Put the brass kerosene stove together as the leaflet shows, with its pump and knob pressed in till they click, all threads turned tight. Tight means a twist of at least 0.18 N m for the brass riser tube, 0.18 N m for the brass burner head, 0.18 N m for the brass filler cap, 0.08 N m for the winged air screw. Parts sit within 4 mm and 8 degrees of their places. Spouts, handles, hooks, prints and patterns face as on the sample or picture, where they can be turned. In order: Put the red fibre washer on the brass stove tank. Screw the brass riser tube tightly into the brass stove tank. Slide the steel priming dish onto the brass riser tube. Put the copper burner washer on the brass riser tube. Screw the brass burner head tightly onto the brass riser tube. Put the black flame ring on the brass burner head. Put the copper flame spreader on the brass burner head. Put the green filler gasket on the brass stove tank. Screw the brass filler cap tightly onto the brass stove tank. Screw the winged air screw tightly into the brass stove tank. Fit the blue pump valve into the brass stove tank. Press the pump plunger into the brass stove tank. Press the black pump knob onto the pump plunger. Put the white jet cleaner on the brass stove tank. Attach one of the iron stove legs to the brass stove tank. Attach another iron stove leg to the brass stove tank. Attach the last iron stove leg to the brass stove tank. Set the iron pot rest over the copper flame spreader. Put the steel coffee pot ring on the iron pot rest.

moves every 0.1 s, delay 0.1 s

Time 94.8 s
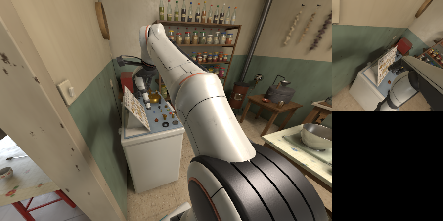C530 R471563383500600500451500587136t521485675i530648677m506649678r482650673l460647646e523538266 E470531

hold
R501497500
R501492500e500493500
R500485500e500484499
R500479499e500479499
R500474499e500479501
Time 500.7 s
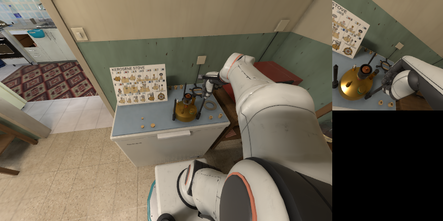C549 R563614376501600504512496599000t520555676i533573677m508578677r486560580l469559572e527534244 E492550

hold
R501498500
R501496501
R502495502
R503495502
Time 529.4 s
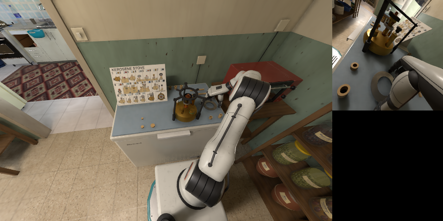C550 R595671408501600499404501526088t521492677i521641678m509562606r486557594l470556585e575567324 E492550

hold
Rt501501500
R500499499t500502500i500497500
R503499498t500505500i500495500
R507499497
R512499496t500504500i500495500
R514499495t500504500i500494500
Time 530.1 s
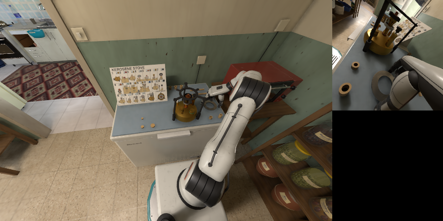C550 R598671407501600500404501526081t521497677i521637678m509562606r486557594l470556585e577568324 E492550

R515500494t500504500i500499500
R516500494t500504500
R515500495501500500500t500503500
R513500496501500501500t500503500
R510500497500500502500t500503500
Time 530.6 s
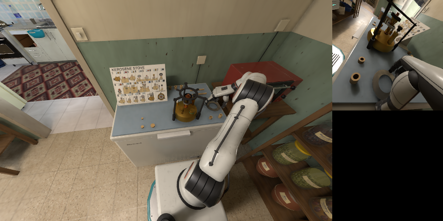C550 R605671405500600500404500526076t521503677i521638677m509562606r486557594l470556585e581571324 E492550

R506500497500500502500t500503500
R502500498t500503500
Rt500503500
R499499499500500500500t500503500
Rt500503500
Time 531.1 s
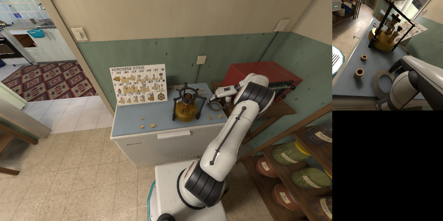C550 R608672404497600501404497526070t521508677i521637678m509562606r486557594l470556585e583573324 E492550

Rt500503500
R500499499t500503500
Rt500503500
Rt500503500
hold
Rt500503500
hold
Rt500499500i500496501
Rt500505500i500489502m500500497r500500497l500500498
Rt501511500i501484502m500499495r500500496l501500496
Rt501514500i501483502r500500496
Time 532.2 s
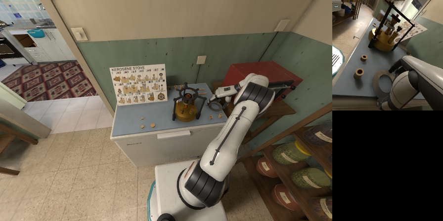C550 R608672404497600501404497526065t521512677i521635678m509562603r486557592l470556583e583573324 E492550

Rt501514499m500500495r500500496l501501496
Rm500500495r500500496l501501496
Rr500500496
Rm500500496r500501496l500501497
Rm500500496r499501496l500501497
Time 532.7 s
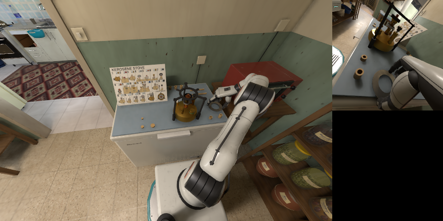C550 R608672404497600501404497526064t522513677i521634678m509561596r487557586l470557577e583573324 E492550

R499498499
R499495499m500500496r499501496l500501497
R499492499
R499489499m500501497l500501497
R499488499m500502498r500502498l500501498
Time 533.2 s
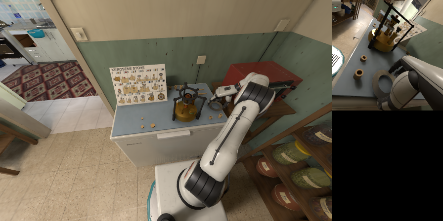C550 R608669404497600501404497526064t522513677i521634678m509562591r486558581l469559573e582572323 E492550

R499487499
R499487499
R499489499m500501500r500502499
R499493499
hold
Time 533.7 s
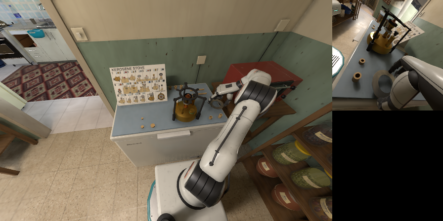C550 R608664404497600501404497526065t522513677i521634678m509564589r486561579l469559572e582570323 E492550

hold
hold
R499494498
R499489498
R497483498500502500500
R495481498500503500500
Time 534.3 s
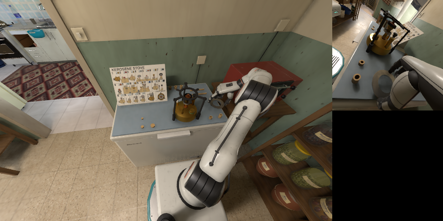C550 R607661404497600500404497527065t522513677i521634678m509564589r486561579l469559572e581568321 E492550

R492477497500505500500
R489474495500506500500
R487469495500507501500
R486467495500508501500
R486466495500509500500
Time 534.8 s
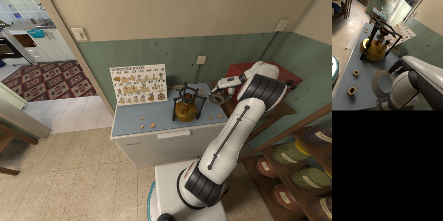C550 R602646403497600501408497539065t522513677i521634678m509564589r486561579l469559572e575557315 E492550

R486466495500509500500
R486465495500508501500
R486466494500508501500
R485466494500509501500
R485466495500509500500
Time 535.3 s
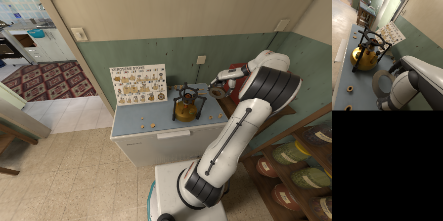C550 R595628400497600502416496554065t522513677i521634678m509564589r486561579l469559572e566546305 E492550

R485467494500508500500
R482468493500508501500
R477474492500508501500
R472479491500509500500
R469484490500509500500
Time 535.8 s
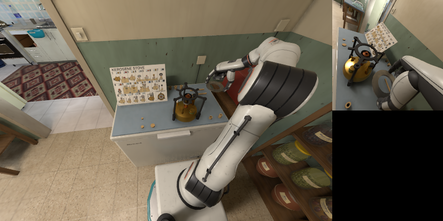C550 R584614398497600502426496567065t522513677i521634678m509564589r486561579l469559572e555538293 E492550

R467488489500508500500
R466492489500508501500
R466495489500508501500
R466496489500508500500
R466496489500508500500
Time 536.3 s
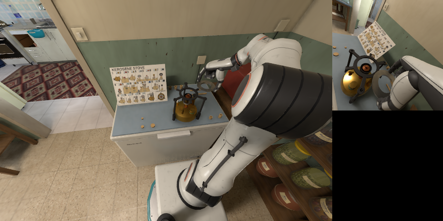C550 R566610392497600502438497578065t522513677i521634678m509564589r486561579l469559572e543532279 E492550

R466496489501509501500
R466497490501509501500
R468497490500508500500
R470498490500507500500
R474500491500506500500
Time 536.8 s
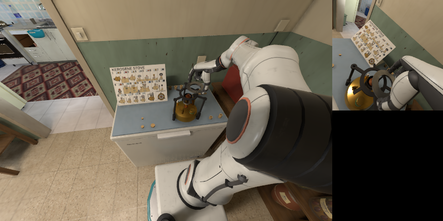C549 R548609388497600503451496587065t522513677i521634678m509564589r486561579l469559572e535531263 E492550

R478502493500505501500
R486506496
R494510498
R499509499
R500506499
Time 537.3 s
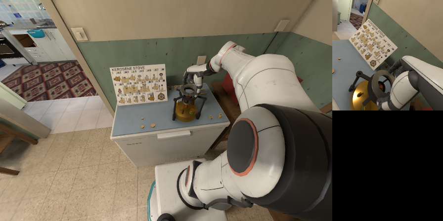C549 R541613386497600503455496589065t522513677i521634678m509564589r486561579l469559572e534531259 E492550

R501503500501500500500
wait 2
R500499499
hold
Rt500514500i500486501
hold
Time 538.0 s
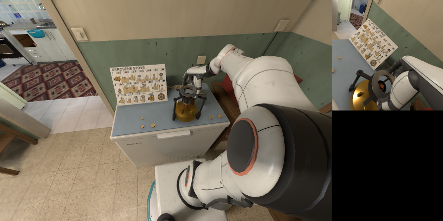C549 R541614386497600504455495589065t522513677i521634678m509564589r486561579l469559572e534531259 E492550

hold
hold
hold
R501500500
hold
hold
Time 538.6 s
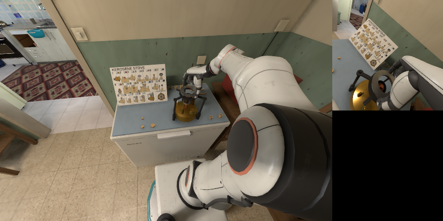C549 R541614386497600504455495589065t521512677i521633678m509564589r486561579l469559572e534531259 E492550

R500499499
hold
R501500500499501499500
R501502501
R501504500
R500505499
R500505499
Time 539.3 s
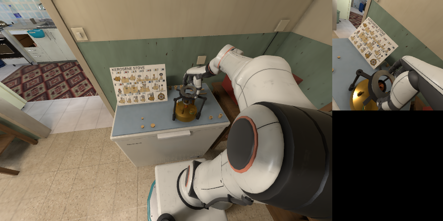C549 R542615386498600503456497590065t521512677i521633678m509564589r486561579l469559572e534531260 E492550

R500505500
R500499499
hold
hold
R501500500
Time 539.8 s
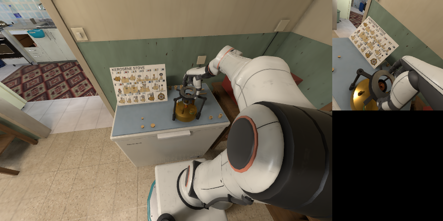C549 R541616386498600502456497590065t521512677i521633678m509564589r486561579l469559572e534531260 E492550

hold
hold
Rt501512499i501489501
Rt500505500i500496501
R500499500t500499500i500501500
hold
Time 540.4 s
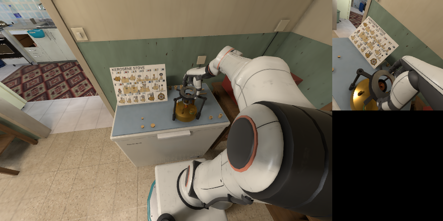C549 R542616386498600503456497590067t521512677i521635678m509564589r486561579l469559572e534531260 E492550

Rt500498500i500501500
Rt500498500i500502500
Rt500494500i500505500m500500501r500500501l500500501
Rt500481500i500509499m500499507r500499502l500499502
Rt500478499i500508499m500497510r500497509l501497508
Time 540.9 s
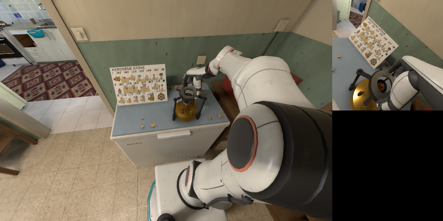C549 R542616386498600503456497590078t521504677i521641678m509564591r486561580l468559573e534531260 E492550

Rt500487499i500504499m500498511r500498506l501498505
Ri500499501m500500508r500496506l501498508
Rt500502500i500497501m500501506r500497505l501499506
Ri500497501
Rm500500502r500500503
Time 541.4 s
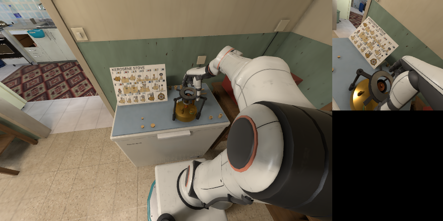C549 R542616386498600503456497590090t521491676i521643678m509562604r486556590l470556583e534531260 E492550

Rr500501502l500500501
Rr500501502
R500498499
R500491499r500501502
R501482499
R505472498
R509463496
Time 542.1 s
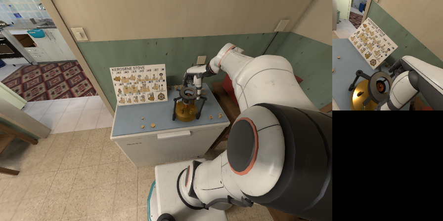C549 R542611386498600503456496590089t521491676i521641678m509562605r486557594l469556584e533531258 E492550

R516463493
R523468490
R524477490
R521482491
R515487494
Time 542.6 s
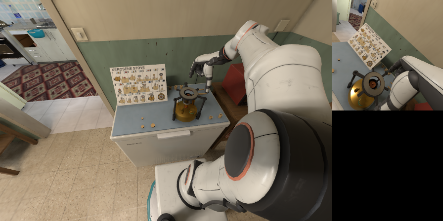C549 R552594382498600504456496590089t521491676i521641678m509562605r486557594l469556584e532531257 E492550

R509492496
R505497498
hold
R500499500
hold
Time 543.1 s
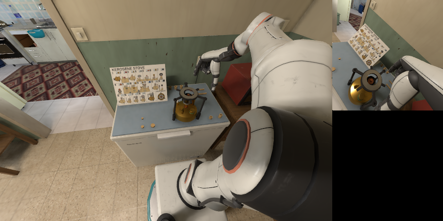C549 R555591380498600503456496590089t521491676i521641678m509562605r486557594l469556584e532531258 E492550

hold
hold
hold
hold
hold
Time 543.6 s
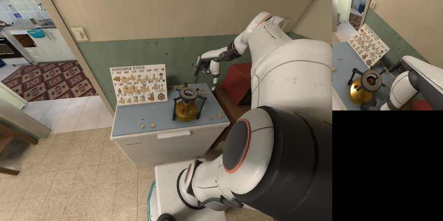C549 R555591380498600503456497590089t521491676i521641678m509562605r486557594l469556584e532531258 E492550

hold
hold
hold
hold
hold
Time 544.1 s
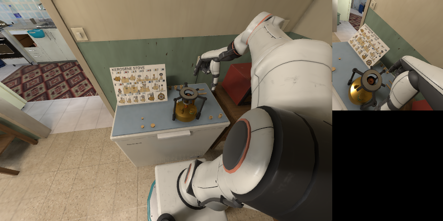C549 R555591380498600503456497590089t521491676i521641678m509562605r486557594l469556584e532531258 E492550

done
